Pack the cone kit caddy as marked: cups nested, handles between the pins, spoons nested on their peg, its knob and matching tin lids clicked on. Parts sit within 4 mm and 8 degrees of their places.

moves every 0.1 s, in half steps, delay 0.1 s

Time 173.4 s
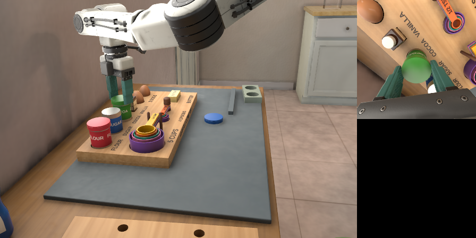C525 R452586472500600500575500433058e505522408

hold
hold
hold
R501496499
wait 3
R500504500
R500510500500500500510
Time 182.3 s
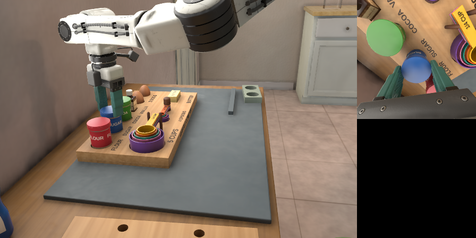C525 R448588452500600500575500433058e509521398

hold
R500536500
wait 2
R500512500e501500499
R500492500e500492494
R500488500e500492494
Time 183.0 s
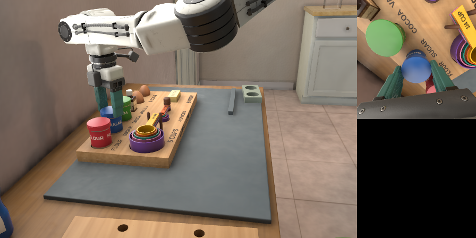C525 R448588452500600500575500433058e509520397

hold
hold
hold
hold
R501504501
R501508501500500500510
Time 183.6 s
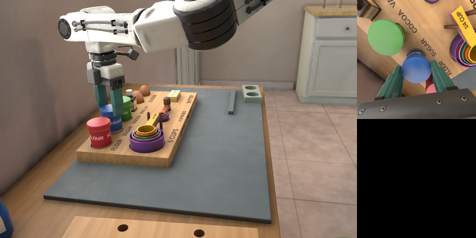C525 R448586452500600500575500434058e509520397

R500506500500500500509
hold
R500500500
hold
hold
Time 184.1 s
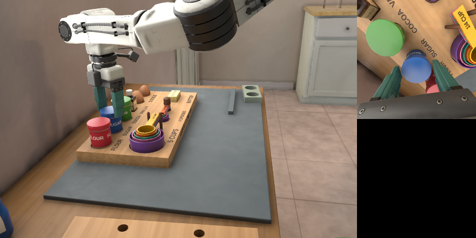C525 R448588452500600500575500434067e509520397

hold
hold
R501478499
R507454493500500500528
R526438473
R549436453e534478436
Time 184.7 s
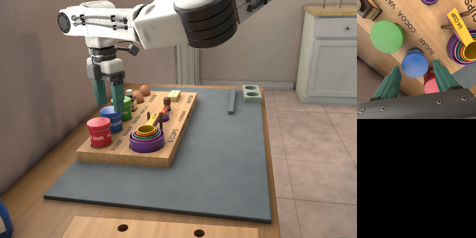C525 R450580450500600500575500433067e511518393

R561436440e545476424
R565440435
R570446431
R570450428
R572462428e574488435
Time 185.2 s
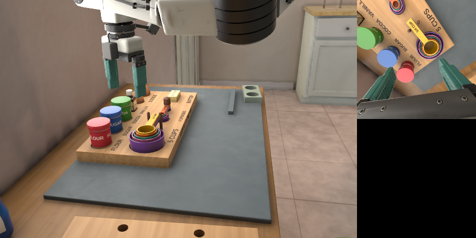C525 R469563430499600500575501434094e525513374

R570474431e575492442
R557486444e564496456
R539494463e545498471
R520500483
R506500494
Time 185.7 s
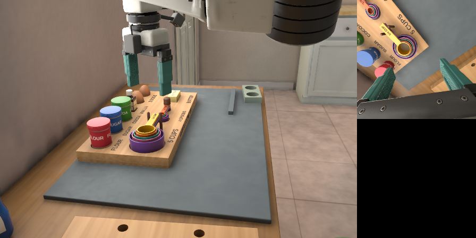C525 R480561420499600500575500434094e540512363

hold
hold
hold
hold
hold
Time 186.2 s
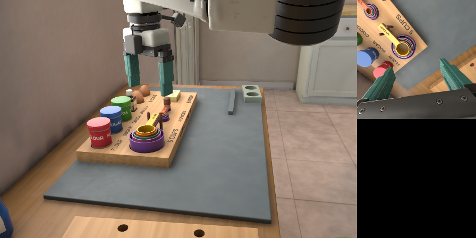C525 R480561420500600500575500434094e539512363

hold
hold
hold
hold
hold
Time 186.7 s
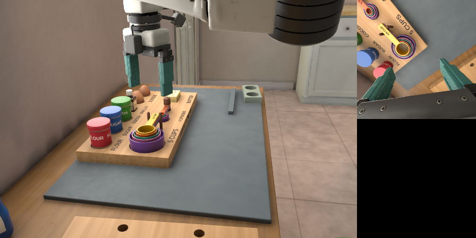C525 R480561420500600500575500434094e539512363

done
